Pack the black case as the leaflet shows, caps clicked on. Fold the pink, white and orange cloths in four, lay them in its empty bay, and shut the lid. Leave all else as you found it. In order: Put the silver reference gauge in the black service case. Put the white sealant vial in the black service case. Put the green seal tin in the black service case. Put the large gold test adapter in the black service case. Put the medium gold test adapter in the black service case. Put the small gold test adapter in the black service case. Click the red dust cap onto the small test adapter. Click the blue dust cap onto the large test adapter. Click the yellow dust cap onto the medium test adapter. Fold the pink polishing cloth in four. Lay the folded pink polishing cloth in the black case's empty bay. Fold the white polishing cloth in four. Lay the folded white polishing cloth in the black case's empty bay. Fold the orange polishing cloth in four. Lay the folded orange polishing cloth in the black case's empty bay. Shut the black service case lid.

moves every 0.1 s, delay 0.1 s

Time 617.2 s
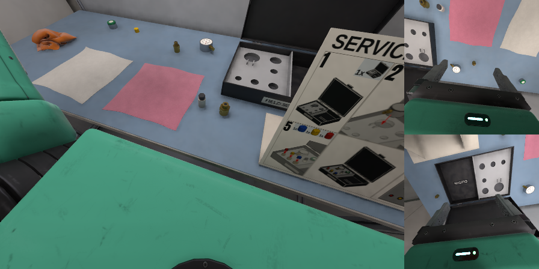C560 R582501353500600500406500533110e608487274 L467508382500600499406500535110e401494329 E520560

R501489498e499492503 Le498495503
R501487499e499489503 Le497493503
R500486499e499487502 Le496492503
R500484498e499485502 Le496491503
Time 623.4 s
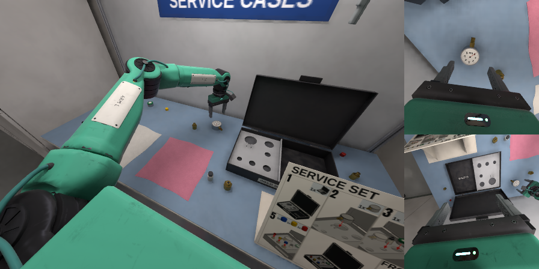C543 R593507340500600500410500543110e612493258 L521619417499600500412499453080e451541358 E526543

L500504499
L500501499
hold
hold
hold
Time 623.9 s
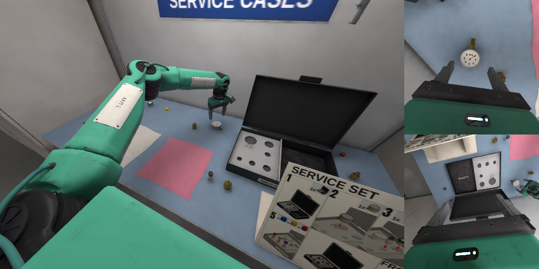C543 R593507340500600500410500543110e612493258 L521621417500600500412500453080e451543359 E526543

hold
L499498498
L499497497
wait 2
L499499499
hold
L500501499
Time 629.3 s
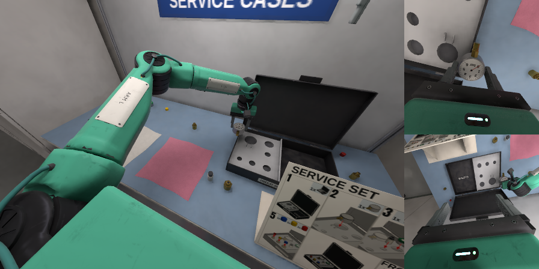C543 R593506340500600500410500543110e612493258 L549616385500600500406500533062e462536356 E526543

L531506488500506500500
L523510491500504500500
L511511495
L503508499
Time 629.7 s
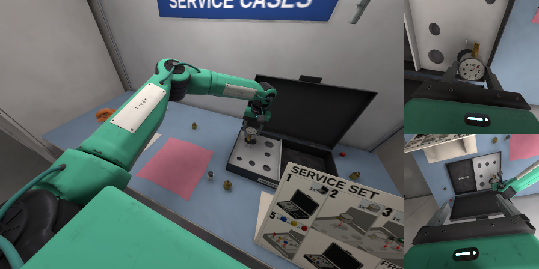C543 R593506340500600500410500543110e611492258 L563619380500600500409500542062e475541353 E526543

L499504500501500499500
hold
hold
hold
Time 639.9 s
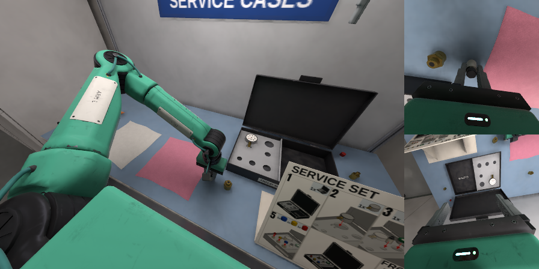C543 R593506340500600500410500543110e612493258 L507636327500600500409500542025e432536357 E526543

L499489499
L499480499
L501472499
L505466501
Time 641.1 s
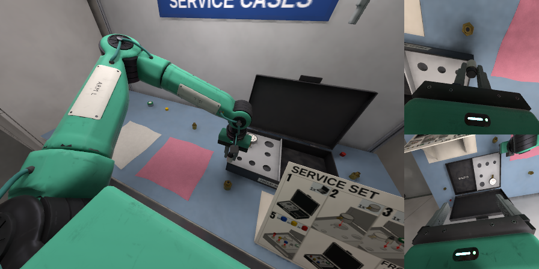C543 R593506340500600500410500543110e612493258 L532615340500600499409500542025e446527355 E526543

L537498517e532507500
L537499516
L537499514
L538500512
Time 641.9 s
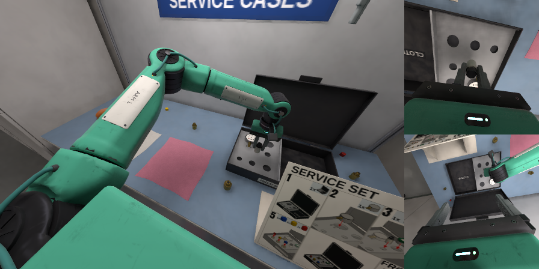C543 R593506340500600500410500543110e611493258 L564616351500600499409500542025e472534353 E526543

L537504509e538514488
L528510507e531513489
L517516504e521515493
L507516502e511514497
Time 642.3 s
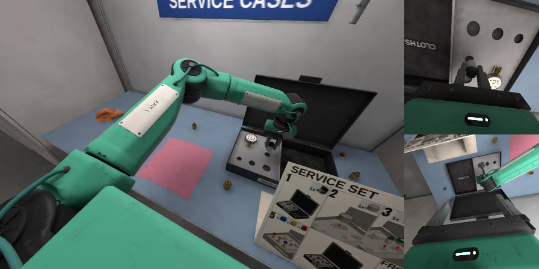C543 R593507340500600500410500543110e611493258 L579621355500600499409500542025e489541348 E526543

L501511501e506510499
L498505499e503506500
Le502503500
hold
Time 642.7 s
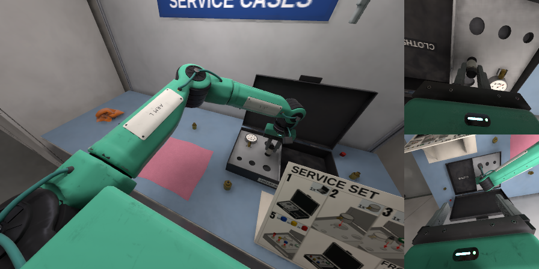C543 R593506340500600500410500543110e611493258 L580624355500600500409500542025e490542348 E526543

hold
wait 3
L498498500
hold
hold
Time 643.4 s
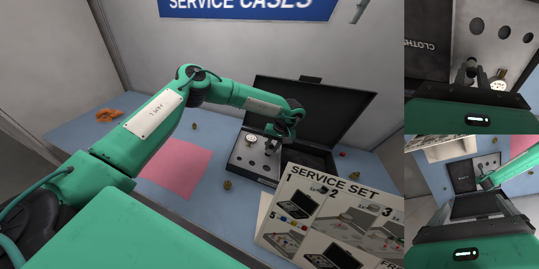C543 R593506340500600500410500543110e611493258 L579624355500600500409500542025e489542348 E526543

hold
L498500499
L498502498
L498504498
L499504498
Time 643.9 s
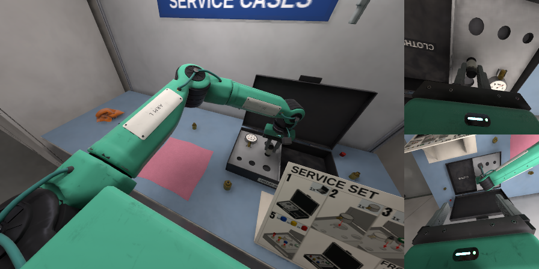C543 R593506340500600500410500543110e611493258 L579625355500600500409500542025e489542348 E526543

L499504499
L499503500
L499503499
L499504499
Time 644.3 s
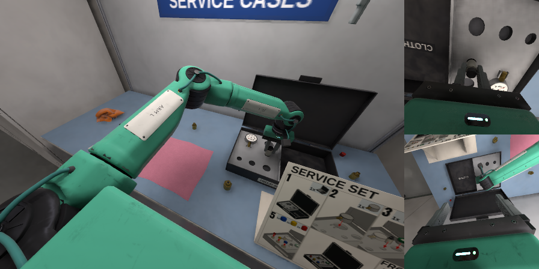C543 R593506340500600500410500543110e611493258 L579627355500600500409500542025e490544348 E526543

L498504499
L499504499
L499504499
L499503500
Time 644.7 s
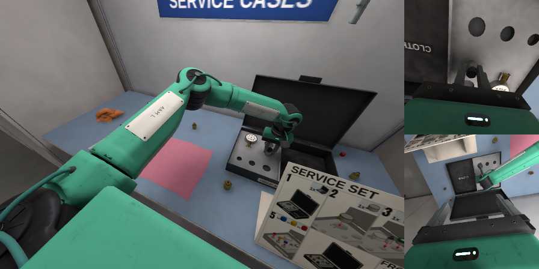C543 R593506340500600500410500543110e611493258 L579629355500600500409500542025e490545348 E526543

L499503500
L499503499
L499503499
L499499499
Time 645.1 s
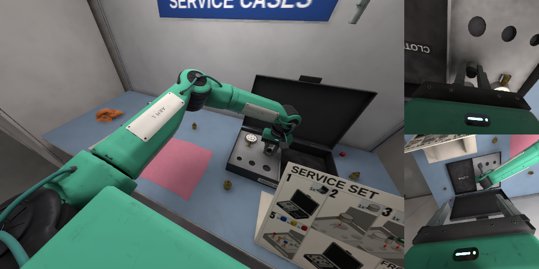C543 R593506340500600500410500543110e611493258 L579631355500600500409500542025e490546348 E526543

hold
L499499500
hold
hold
hold
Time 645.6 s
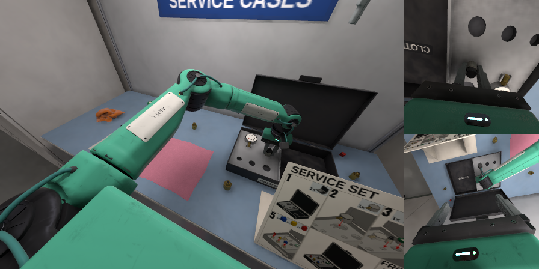C543 R593506340500600500410500543110e611493258 L579630355500600500409500542025e490546348 E526543

L499499499500500500515
L499499499500500500513
hold
hold
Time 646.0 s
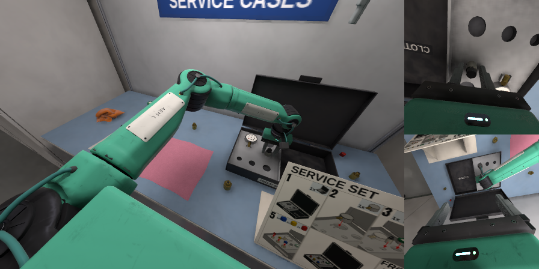C543 R593506340500600500410500543110e611493258 L579631355500600500409500542038e490546348 E526543

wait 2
L499494499
L499488500
L498478500
L497470500
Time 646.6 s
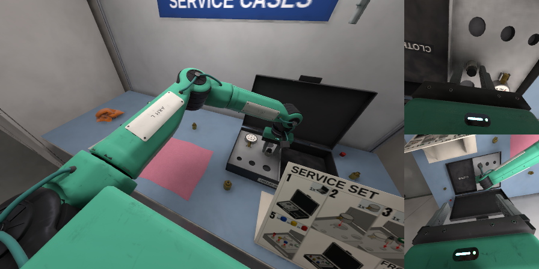C543 R593506340500600500410500543110e611493258 L579627355500600500409500542038e489543348 E526543

L491464503
L483464507500500500506
L472476513
L463489518500500500503
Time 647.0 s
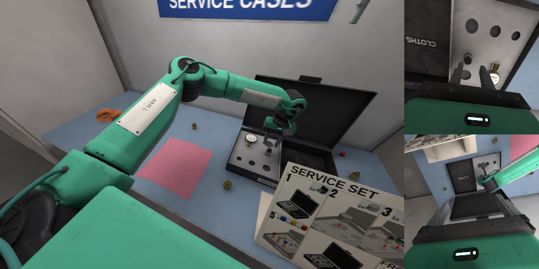C543 R593506340500600500410499543110e611493258 L576614357500600500409500542044e484537349 E526543

L459495520e466493511
L459497520500500501504
L459497519
L460497519500500500504
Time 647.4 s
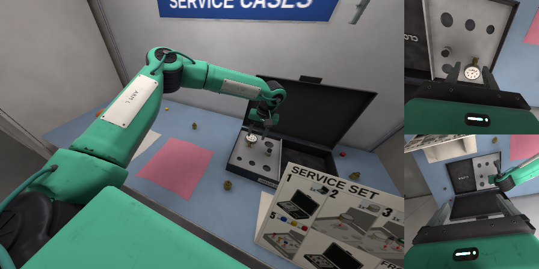C543 R593507340500600500410500543110e612493258 L557611366500600500409500542051e465533355 E526543

L460497519
L459498519500500500503
L460498520e469500503
L461499521e471499501
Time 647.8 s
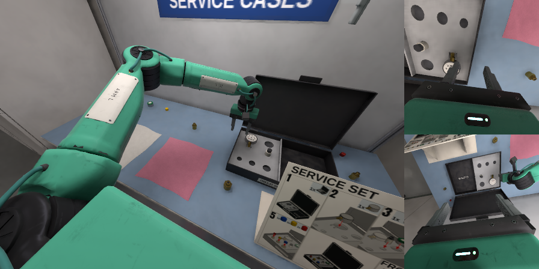C543 R593507340500600500410500543110e612493258 L542610374501600500409500542058e452533357 E526543

L463499523500500501500
L464500525500500501503
L465502527
L466503529
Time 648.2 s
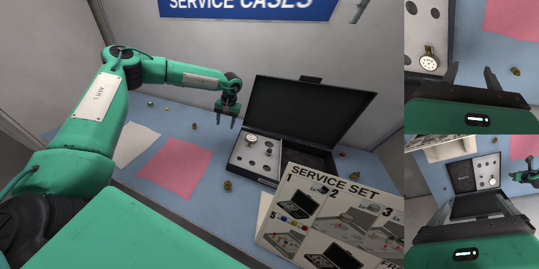C543 R593506340500600500410500543110e612493258 L523610386500600500409500542061e435534357 E526543

L468503530
L470503531e488507500
L470503531e490506500
L470503531500500500503e490508500
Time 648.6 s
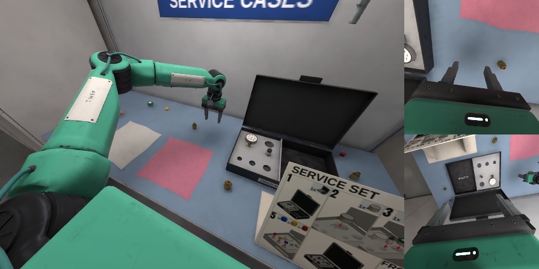C543 R593506340500600500410500543110e612492258 L509612400500600500409500542061e428536356 E526543

L470503531e493510501
L469503531e495509501
L469503531
L470503530
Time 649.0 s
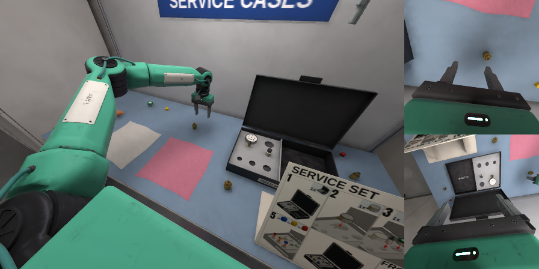C543 R593506340500600500410500543110e612493258 L496614414500600499409501543064e424540356 E526543

L470504530
L471503530
L473502527
L477502523
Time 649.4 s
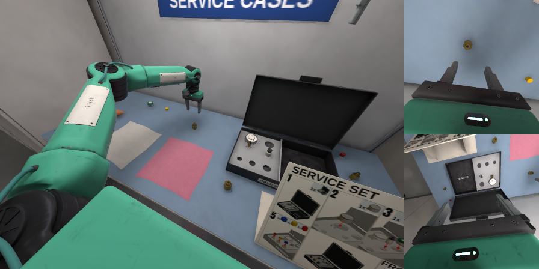C543 R593506340500600500410500543110e612493258 L484616427501600499409501542064e423544357 E526543

L484501516
L491500508
L496499503
hold
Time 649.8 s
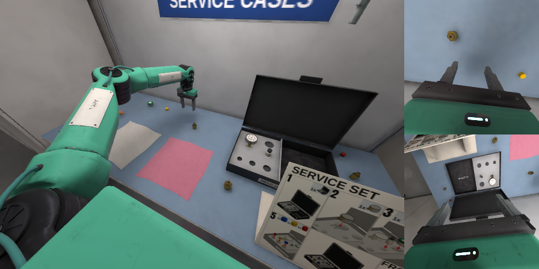C543 R593507340500600500410500543110e612493258 L476617435500600500410501543064e425547357 E526543

hold
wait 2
L501498498
L502497498
L502498498
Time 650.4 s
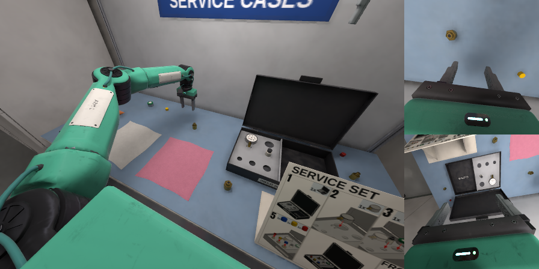C543 R593506340500600500410500543110e612493258 L477617435500600500409500543064e425547358 E526543

hold
hold
hold
L500498498 B500502500
B501509500
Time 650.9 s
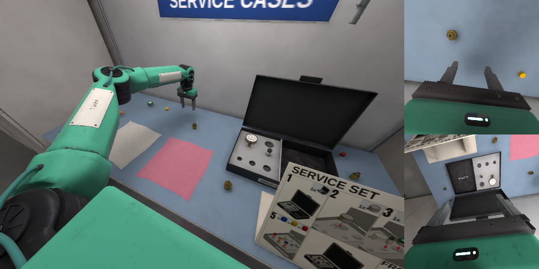C543 R593506340500600500410500543110e612493258 L477617435500600500409500542064e425547358 E526543

B502518500
L498500500500500500500 B503529500
B503538501
B504547501
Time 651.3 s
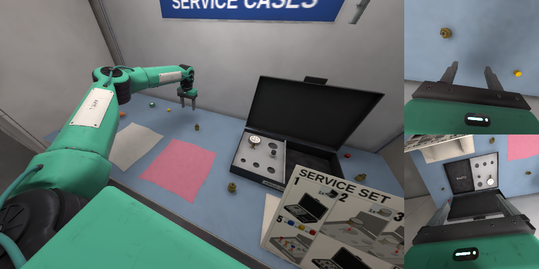C543 R593507340499600500410499543110e611493259 L476616435500600500409500542064e424547358 E526543

L497500499 B505554501
B505559501
B505563501
B506566501
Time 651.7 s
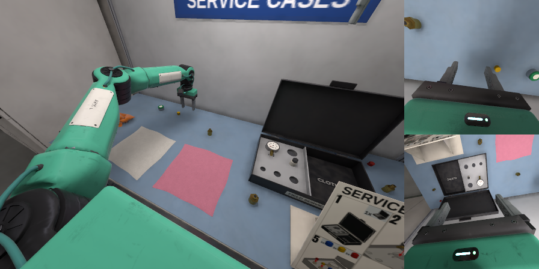C543 R593507340500600500410500543110e608493260 L477617435500600500409500542064e421547359 E526543

B506566501
B506565502
B506563502
B505559501
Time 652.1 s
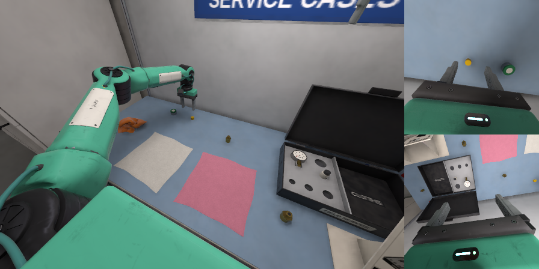C543 R593506340500600500410500543110e612493258 L477617435500600500409500543064e425547357 E526543

B504553501
B504546501
B504537501
B503528500
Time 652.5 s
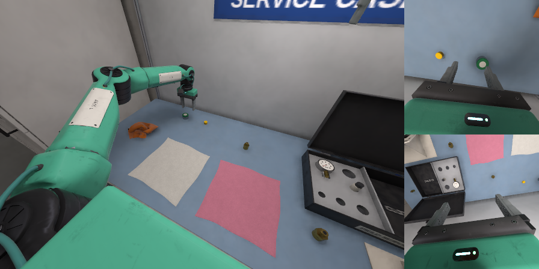C543 R594506340500600500410500543110e613493257 L477617434500600500409500542064e426546357 E526543

B501518500
hold
hold
hold
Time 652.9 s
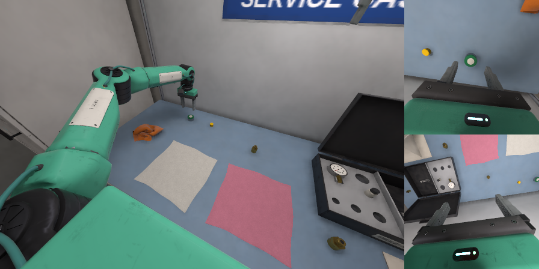C543 R594506340500600500410500543110e613493257 L478617434500600500409500543064e426546357 E526543

hold
hold
hold
hold
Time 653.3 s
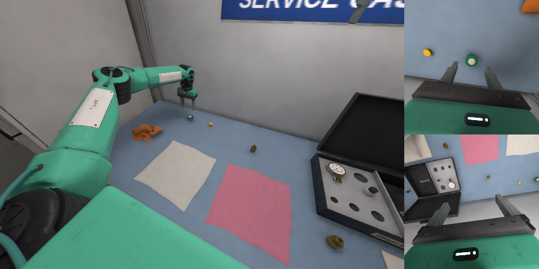C543 R593507340500600500410500543110e612493258 L477617435500600500409500543064e425547357 E526543

hold
hold
hold
L500502500500499500500
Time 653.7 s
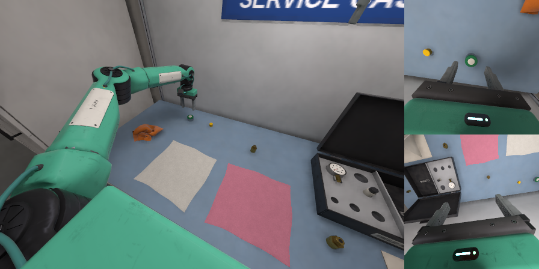C543 R593506340500600500410500543110e612493258 L477617435500600500409500543064e425547358 E526543

L501507501500497500500
L503513504500494500500
L503519506500492500500
L503523506500493500500
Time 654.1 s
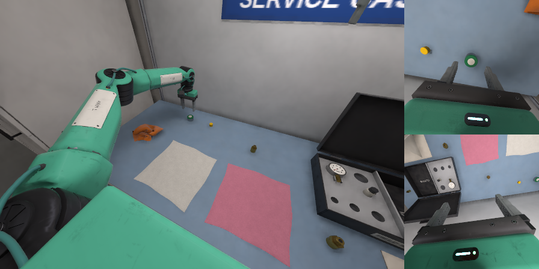C543 R593506340500600500410500543110e612493258 L478622437500600500407500536064e429550359 E526543

L502525504501494500497
L502524501
L500522499
L500516499
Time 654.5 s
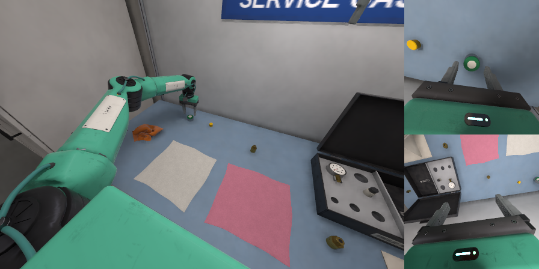C543 R593507340500600500410500543110e612493258 L478633438500600500405500530061e432557359 E526543

L500509499500500500500
L500503498
hold
hold
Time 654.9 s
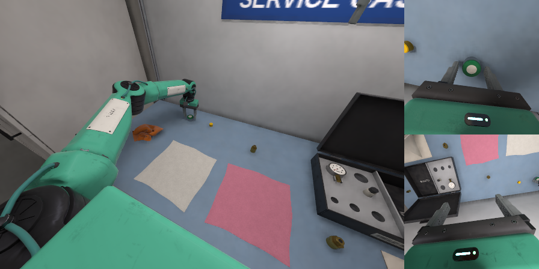C543 R593506340500600500410500543110e612493258 L478637438500600500405500530061e432558359 E526543

hold
hold
L500499499500500500495
hold
L501498498500500500495
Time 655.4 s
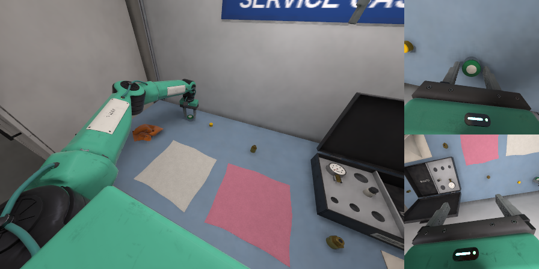C543 R593506340500600500410500543110e612493258 L478637439500600500405500530056e433558359 E526543

hold
L500498498500500500495
hold
L500499499501500500495
